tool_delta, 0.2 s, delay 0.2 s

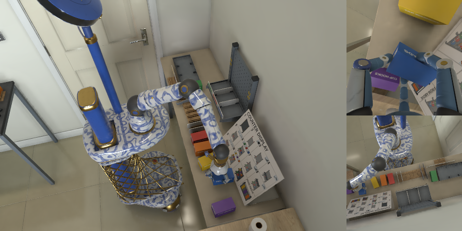R 136 1314 606, 0 100 0, 99 0 17, 58, tips 0 -35 146, 34 19 146, -33 18 146. Base. Camera 2217, -6 79 61, 100 8 0

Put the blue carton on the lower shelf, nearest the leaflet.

R570520440500500499485t500508498i485494496m515494496 B500500500
